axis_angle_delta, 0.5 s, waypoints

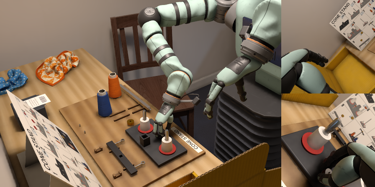R 477 -39 40, 0 0 -100, 97 24 0, 9, tips 13 27 104, 19 44 104, 5 53 105. L 499 270 359, 0 0 -100, -100 0 0, 81, tips 13 10 103, 18 -89 104, 3 -90 105. Base. Camera 892 671 747, -36 -76 -54, -88 46 -6

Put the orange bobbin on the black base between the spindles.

right position: 0.0 0.0 0.0; rotation: -0.52 -0.12 -0.85 0.1; gripper: 1.7; thumb: 0.0 -0.6 0.0; index: 0.0 0.7 0.1; middle: 0.0 0.6 0.0
left position: 0.1 0.0 0.0; rotation: -0.88 0.46 0.08 0.1
base: 0.0 0.0 0.0
